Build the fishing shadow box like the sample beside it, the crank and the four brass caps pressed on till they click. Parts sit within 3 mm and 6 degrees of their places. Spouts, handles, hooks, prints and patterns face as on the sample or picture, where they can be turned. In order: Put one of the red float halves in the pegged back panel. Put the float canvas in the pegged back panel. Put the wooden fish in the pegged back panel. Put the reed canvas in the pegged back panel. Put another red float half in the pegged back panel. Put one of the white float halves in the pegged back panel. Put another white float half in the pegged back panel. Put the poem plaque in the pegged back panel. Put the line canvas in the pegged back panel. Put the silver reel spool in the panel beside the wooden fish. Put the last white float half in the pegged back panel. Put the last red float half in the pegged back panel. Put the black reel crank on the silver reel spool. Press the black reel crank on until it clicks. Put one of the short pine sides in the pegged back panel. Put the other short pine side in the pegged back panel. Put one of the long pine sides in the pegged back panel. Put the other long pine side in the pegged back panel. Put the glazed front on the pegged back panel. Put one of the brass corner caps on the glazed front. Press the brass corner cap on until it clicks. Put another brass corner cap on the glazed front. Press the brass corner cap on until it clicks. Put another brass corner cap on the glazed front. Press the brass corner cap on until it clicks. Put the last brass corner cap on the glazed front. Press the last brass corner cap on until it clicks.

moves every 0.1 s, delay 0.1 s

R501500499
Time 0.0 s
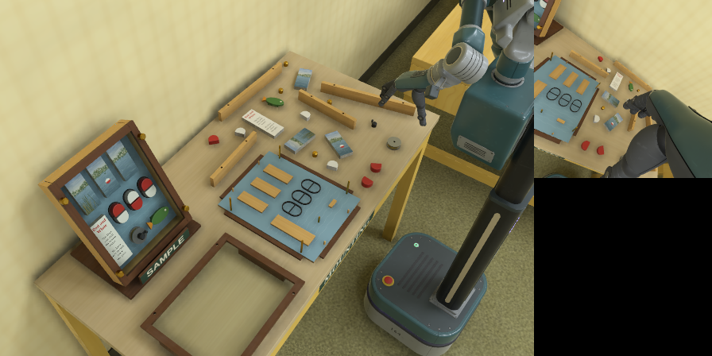C551 R586735492500600500425500566096t515488623i521606624m504606625r487607622l472604602e632670551

Rm500498500
Ri498500500m500481499r500489501l500498501
Ri496500500m500456485r500458494l502476507
Ri495500500m502446462r502437467l506446496
Rm502461457r503452448l507440467
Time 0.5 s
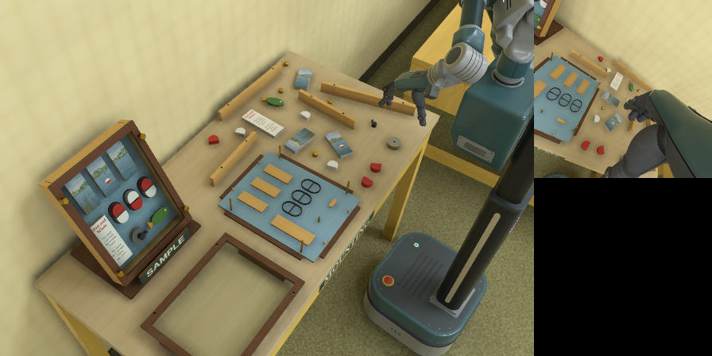C551 R586735491500600500425500566085t515488623i518605624m504570616r487574619l473587608e632670551

Ri498500500m502484471l505464455
Rl501491467
Rm500499494l500501485
Rm500500495r500500498l500501496
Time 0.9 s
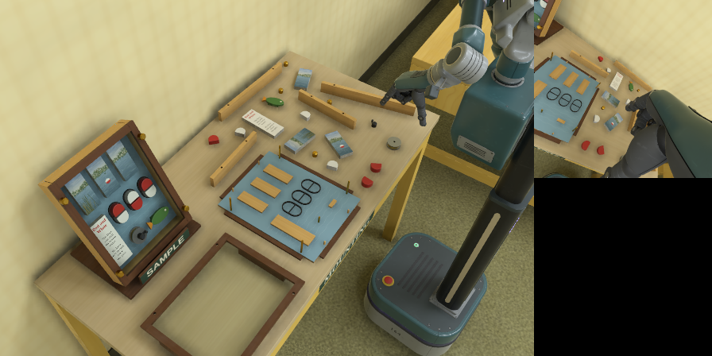C551 R586735491500600500425500566071t515488623i515605624m506543578r490540571l479538564e632670551

R501497499r500500496l500501497
R501491499r500500498e500491500
R501483500r500500498e500482500
R501475500e500476500
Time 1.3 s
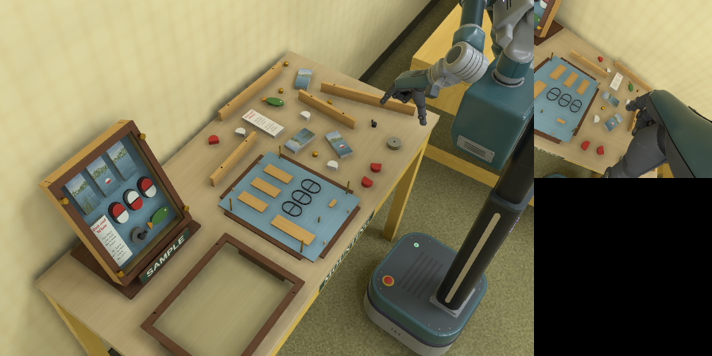C551 R586733491500600500425500566072t515488623i515606624m506543574r490540568l478539560e632667551

R501471499e501476501
R501472499e501476500
R502475499e501476500
R502477499e500477500
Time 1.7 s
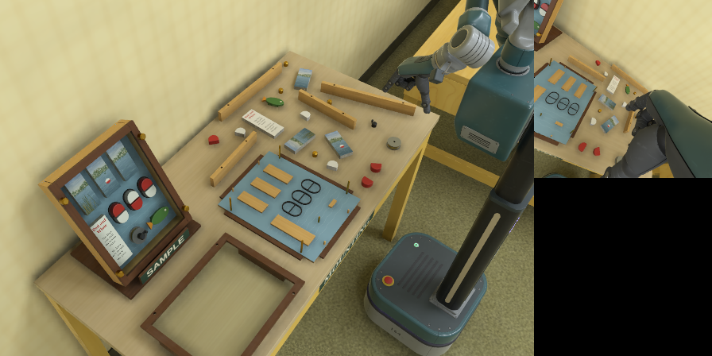C551 R585722492500600500425500566072t515488623i515606624m506543574r490540567l478539559e633657552

R501478499e500478500
R501480499e499479500
R501486499e498480499
hold
